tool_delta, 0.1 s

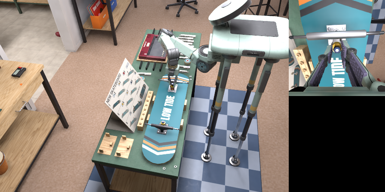R 109 1219 1274, 0 100 0, 96 0 -29, 21. Base. Camera 1346, -5 72 69, 100 7 0

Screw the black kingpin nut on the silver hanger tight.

R500500500501500549490 B500500500
